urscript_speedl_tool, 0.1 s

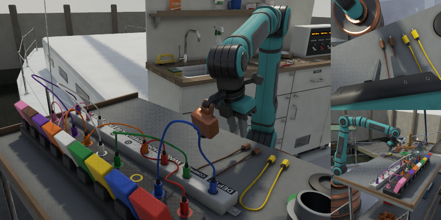R 213 349 718, 27 94 20, 59 0 -81, 29. Camera 436, 0 37 93, 100 0 0

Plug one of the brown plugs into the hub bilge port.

speedl(in_tool([0.031, 0.058, 0.071, -0.01, 0.21, -0.02]), a=5)
rq_move(189)
